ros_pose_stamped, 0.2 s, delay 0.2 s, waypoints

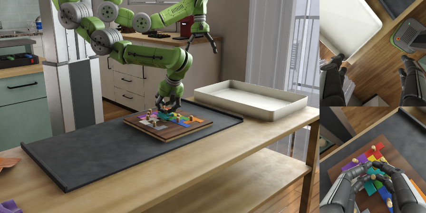R 495 -57 69, -45 33 -83, 73 67 -13, 0, tips 18 -7 146, 18 6 146, -18 13 147, -18 -12 147. L 400 408 216, 9 -7 -99, -85 -52 -4, 126, tips 18 74 147, 18 -74 147, -18 -74 147, -18 74 147. Base. Camera 1186 -1064 484, -55 77 -32, 82 58 -2
right_pose: {position: {x: 0.4955, y: -0.0570, z: 0.0691}, orientation: {x: -0.402, y: -0.869, z: -0.056, w: 0.284}}
right_gripper: {position: 0.0000}
right_thumb: {thumb_x: 0.0184, thumb_y: -0.0068, thumb_z: 0.1464}
right_index: {index_x: 0.0184, index_y: 0.0061, index_z: 0.1461}
right_middle: {middle_x: -0.0184, middle_y: 0.0130, middle_z: 0.1469}
right_ring: {ring_x: -0.0184, ring_y: -0.0120, ring_z: 0.1469}
left_pose: {position: {x: 0.4005, y: 0.4082, z: 0.2157}, orientation: {x: 0.870, y: -0.489, z: 0.060, w: 0.009}}
left_gripper: {position: 0.1261}
left_thumb: {thumb_x: 0.0184, thumb_y: 0.0740, thumb_z: 0.1466}
left_index: {index_x: 0.0184, index_y: -0.0741, index_z: 0.1465}
left_middle: {middle_x: -0.0184, middle_y: -0.0741, middle_z: 0.1465}
left_ring: {ring_x: -0.0184, ring_y: 0.0741, ring_z: 0.1465}
base: {forward: 0.0000, left: 0.0000, turn_left: 0.000}

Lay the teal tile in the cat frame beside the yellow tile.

right_pose: {position: {x: 0.4959, y: -0.0565, z: 0.0633}, orientation: {x: -0.400, y: -0.869, z: -0.054, w: 0.286}}
right_thumb: {thumb_x: 0.0184, thumb_y: -0.0047, thumb_z: 0.1455}
right_index: {index_x: 0.0184, index_y: 0.0032, index_z: 0.1452}
right_middle: {middle_x: -0.0184, middle_y: 0.0066, middle_z: 0.1447}
right_ring: {ring_x: -0.0184, ring_y: -0.0063, ring_z: 0.1450}
left_pose: {position: {x: 0.4002, y: 0.4076, z: 0.2161}, orientation: {x: 0.870, y: -0.489, z: 0.059, w: 0.009}}
base: {forward: -0.0004, left: -0.0001, turn_left: 0.000}
